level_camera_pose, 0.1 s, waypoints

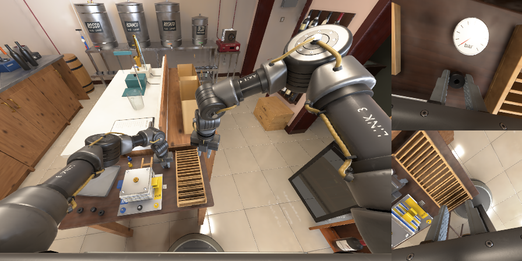R 37 495 333, 0 100 0, 97 0 -26, 30. L -195 777 432, 0 100 0, 99 0 13, 25. Base. Head 0 46. Camera 1616, 0 72 70, 100 0 0
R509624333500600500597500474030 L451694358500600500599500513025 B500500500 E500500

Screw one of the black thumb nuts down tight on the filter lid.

R509624333500600500596500473030 L449677355500600500599500512000 E496500
